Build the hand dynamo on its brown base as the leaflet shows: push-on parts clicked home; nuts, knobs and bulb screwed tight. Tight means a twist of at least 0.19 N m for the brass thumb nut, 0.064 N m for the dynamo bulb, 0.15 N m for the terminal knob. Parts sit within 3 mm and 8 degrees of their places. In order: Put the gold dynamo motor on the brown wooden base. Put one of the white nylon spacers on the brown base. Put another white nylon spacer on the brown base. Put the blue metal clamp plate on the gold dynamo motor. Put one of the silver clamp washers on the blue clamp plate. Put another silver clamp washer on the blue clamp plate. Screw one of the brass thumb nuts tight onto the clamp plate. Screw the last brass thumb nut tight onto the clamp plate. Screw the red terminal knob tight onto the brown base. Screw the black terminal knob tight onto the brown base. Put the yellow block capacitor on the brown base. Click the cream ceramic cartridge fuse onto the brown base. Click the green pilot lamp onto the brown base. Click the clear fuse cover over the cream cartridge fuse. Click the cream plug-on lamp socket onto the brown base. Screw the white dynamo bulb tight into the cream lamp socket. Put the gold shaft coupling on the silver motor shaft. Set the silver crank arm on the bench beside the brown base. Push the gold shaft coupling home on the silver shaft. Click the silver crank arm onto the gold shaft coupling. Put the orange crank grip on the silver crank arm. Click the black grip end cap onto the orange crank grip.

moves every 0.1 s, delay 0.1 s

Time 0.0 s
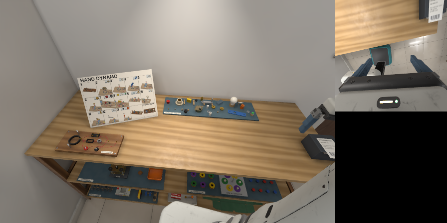C545 R626602325500600500597500476110e559517267

hold
B498500504
B494500514
B488500531
R499499499 B482499550
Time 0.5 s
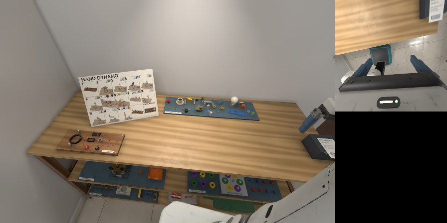C545 R626602325500600500597500476110e559517267

R499500500 B477499568
R498500501 B473499583
B469498595
B467498606
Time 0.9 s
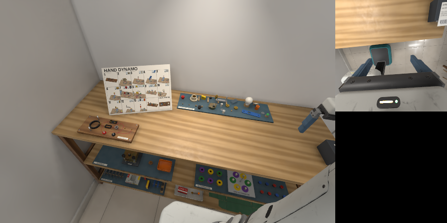C545 R626602325500600500597500476110e560517268

B468499611
R499500501500499500500 B469499613
B471498611
B475498602
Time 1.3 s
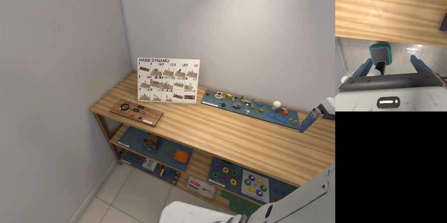C545 R626602325500600500597500477110e560517268

B481499589
B486498570
R503500499 B491497548
B499498533
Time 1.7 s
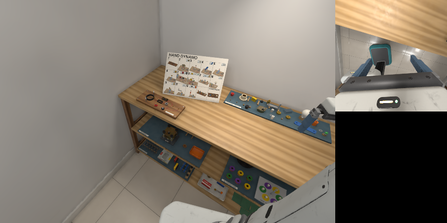C545 R626601326500600500597500477110e559517268

R500501503500501500500 B505497531
B513497543
B521498561
B527499579
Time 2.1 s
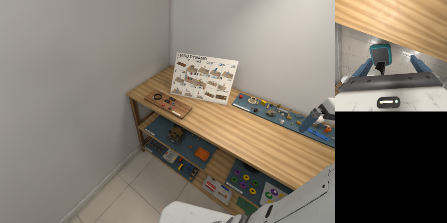C545 R626601326500600501597500476110e559517267

B529499593
R500500499 B530500603
B530502602
B526502595
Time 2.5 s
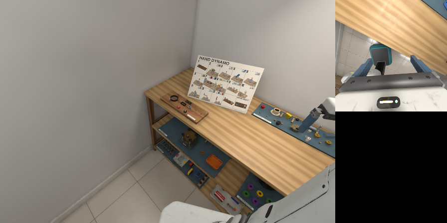C545 R626602326500600501597500476110e559517266

R500500500 B518501582
B511504555
hold
R500500499
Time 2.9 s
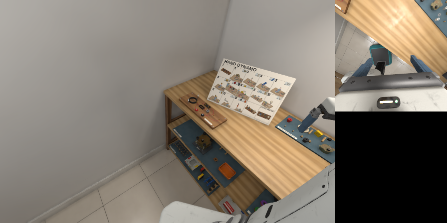C545 R626602325500600500597500476110e559517267

hold
hold
hold
hold
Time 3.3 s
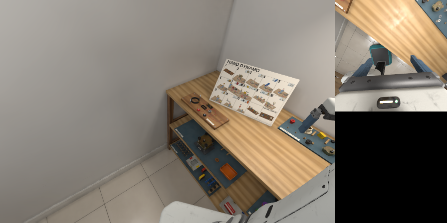C545 R626601325500600500597500476110e559517267

R501500499
hold
hold
B500500499
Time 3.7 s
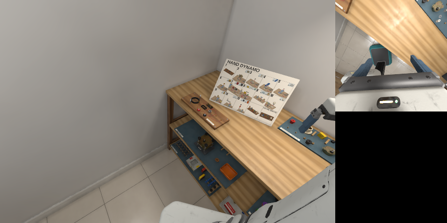C545 R626602325500600500597500476110e559517267

B502500494
B505500484
B509500469
R501500500 B513499449
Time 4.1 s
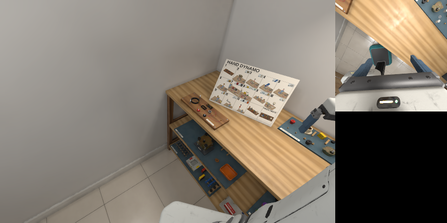C545 R626602325500600500597500476110e559517267

R501500499 B517499432
B519498416
R501501500 B522497403
R501500499 B525496390
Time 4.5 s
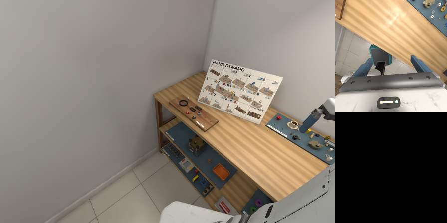C545 R627602325500600500597500476110e558517267

B527495382
R502501501500501500500 B527495376
R499499498 B527493375
B529489381
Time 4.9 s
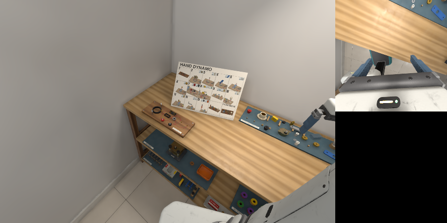C545 R627602325500600500597500475110e558517267

R504502502 B527490390
B522494403
B521489416
R501500501 B520485440
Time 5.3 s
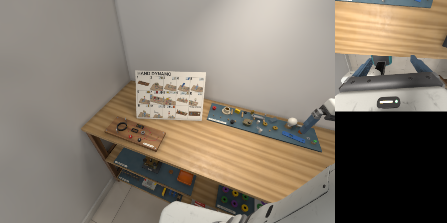C544 R628601325501600501597499475110e560517267

B513488453
R494497498 B509488463
B507484480
B503484489
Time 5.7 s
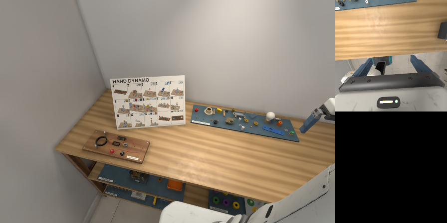C545 R627601325501600501597499475110e560517267

R499501501500499500500
hold
hold
hold
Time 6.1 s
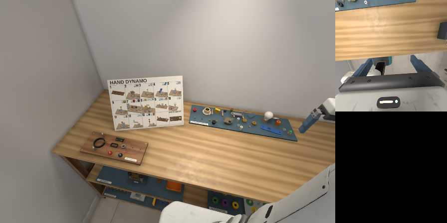C545 R626601325501600501597500476110e559517267

hold
hold
hold
hold
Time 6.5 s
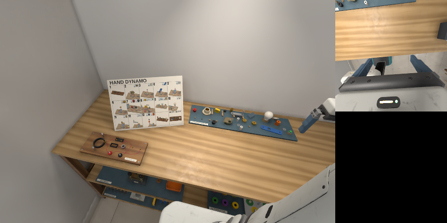C545 R626602325501600501597500476110e559517267

hold
R499500501500500500460 B500500500
R497505507500500500460
R494510515500501500460
R489518526500502500460
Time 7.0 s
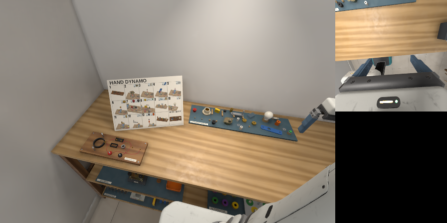C545 R626602326501600501597500476106e559517268

R484524535500502500467
R481529542500502500500
R481530544500502500500
R481530545500503500500
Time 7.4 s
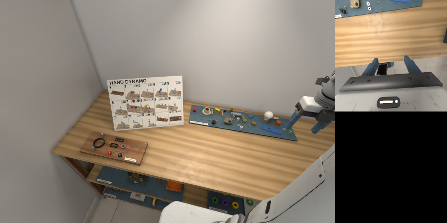C545 R620611339501600500596499474070e562519275

R481530545
R480531545501502500500
R480531545501502500500
R481530545501503500500
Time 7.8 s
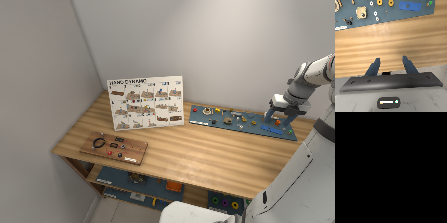C545 R613624357501600500596499471064e566524288

R481530544501503501500
R481531544500503501500
R481531544500502500500
R481532545501502500500
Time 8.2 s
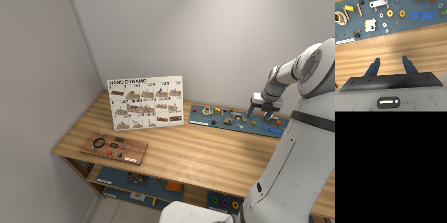C545 R605636375500600500594500467064e568532304

R480532544501502500500
R481532543501502500500
R482533542501502500500
R484535537501503500500
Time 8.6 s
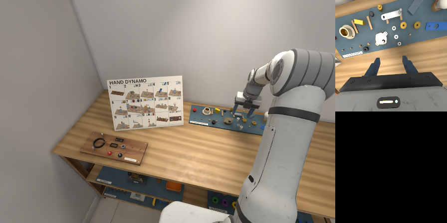C545 R597649393500600500593500464064e568543319

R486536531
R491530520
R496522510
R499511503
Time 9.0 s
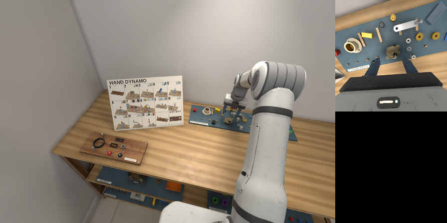C545 R591663406500600500592500462064e568556331

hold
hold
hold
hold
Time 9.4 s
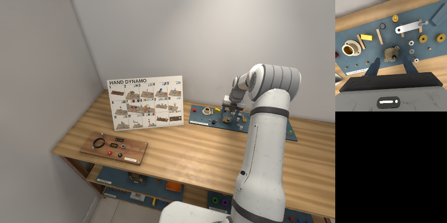C545 R591666407500600501592500462064e568558332

hold
hold
R497500504
R495500508499500500500
R494503509
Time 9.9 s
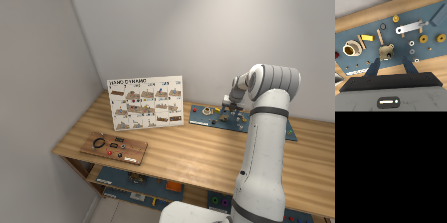C545 R590666408500600501592500462064e567558333

R496505507
R499504503
hold
hold
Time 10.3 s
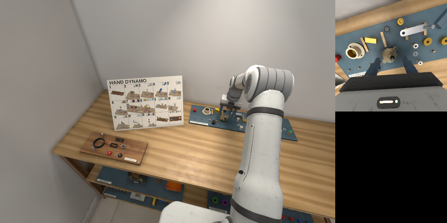C545 R589668411500600500592500462064e567561335

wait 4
R498504502
R497509503500499500500
R497514503
R498515502
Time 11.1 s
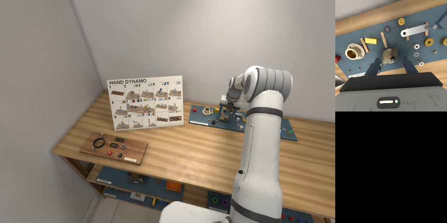C545 R589669411500600500593500462064e567562336

R499514500
R499512500
R500506500
hold
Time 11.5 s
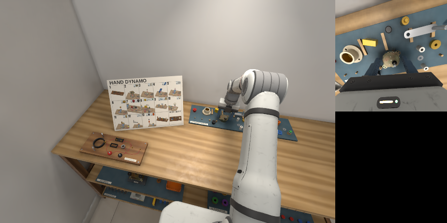C545 R588675412500600500593500462064e567565337

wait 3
R500500500500500500460
R500500500500500500460
R500500500500500500460
R500500499500500500460
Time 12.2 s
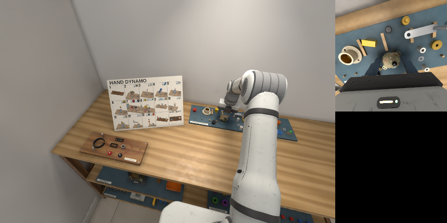C545 R588676412500600500593500462062e567566338

R500500499500500500460
R500500499500500500490
R500495500500500500490
R500486500500500500490
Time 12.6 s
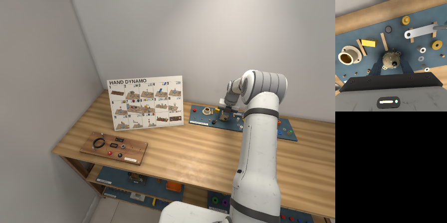C545 R588676412500600500593500462049e567565338

R493476498500501500500
R480469495500502500500
R464470491500503500500
R452477489500505500500
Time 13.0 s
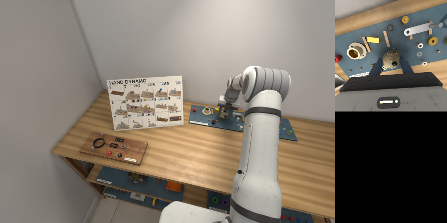C545 R585668411500600500592500461049e564560335

R446485487500506500500
R443491486500506500500
R442493485500505501500
R442494485500505501500
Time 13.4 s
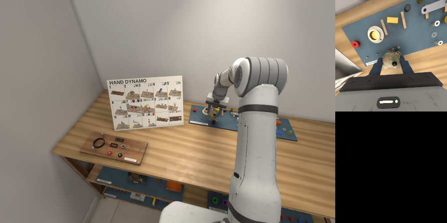C545 R564661406501600500589499454049e553550330

R443495486500506500500
R442496486499506500500
R442496486500506500500
R442496485500506501500
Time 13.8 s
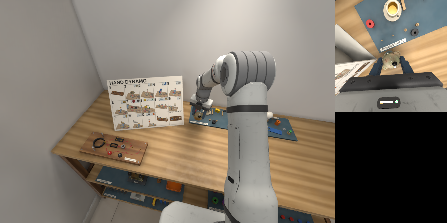C545 R541659400501600500585499448049e542545326

R443496486500505501500
R443496486500505500500
R442497486500506500500
R442497485500506500500
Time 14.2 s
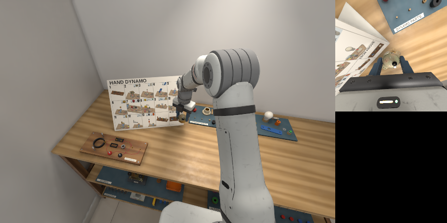C545 R517658395501600500581500441049e530543322

R443497485500506501500
R443497486500505501500
R442497486500505500500
R442497486500506500500
